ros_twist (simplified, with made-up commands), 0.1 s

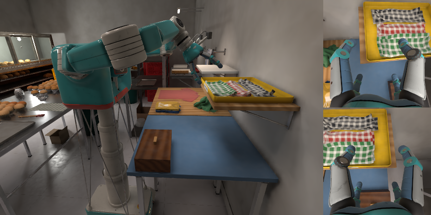R 555 -178 447, 66 0 -75, -53 -71 -46, 120, tips 0 -67 124, 66 0 124, 0 66 124, -67 0 124. L 554 112 446, 65 -11 -75, 48 -70 52, 117, tips 0 66 124, 65 0 124, 0 -65 124, -65 0 124. Base. Camera 448 -876 567, -11 92 -38, 99 11 -2

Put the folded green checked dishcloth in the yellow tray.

right_twist: {linear: {x: -0.057, y: 0.003, z: 0.023}, angular: {x: -0.03, y: -0.08, z: 0.00}}
right_gripper: {position: 0.126}
right_thumb: {thumb_x: 0.000, thumb_y: 0.000, thumb_z: 0.000}
right_index: {index_x: 0.000, index_y: 0.000, index_z: 0.000}
right_middle: {middle_x: 0.000, middle_y: 0.000, middle_z: 0.000}
right_ring: {ring_x: 0.000, ring_y: 0.000, ring_z: 0.000}
left_twist: {linear: {x: -0.052, y: 0.006, z: 0.019}, angular: {x: -0.03, y: -0.09, z: -0.04}}
left_gripper: {position: 0.126}
left_thumb: {thumb_x: 0.000, thumb_y: 0.000, thumb_z: 0.000}
left_index: {index_x: 0.000, index_y: 0.000, index_z: 0.000}
left_middle: {middle_x: 0.000, middle_y: 0.000, middle_z: 0.000}
left_ring: {ring_x: 0.000, ring_y: 0.000, ring_z: 0.000}
cmd_vel: {linear: {x: 0.000, y: 0.000}, angular: {z: 0.00}}
